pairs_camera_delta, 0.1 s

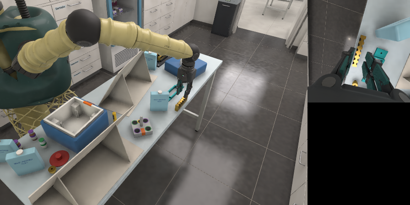R 160 -59 1083, -4 74 67, -83 -40 40, 32. Base. Camera 1589, 4 -74 -67

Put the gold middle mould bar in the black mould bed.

position x=+0 y=+11 z=+8 rotation rx=-0.1 ry=+0.0 rz=+0.0 | base forward=+0 left=+0 turn_left=+0.0
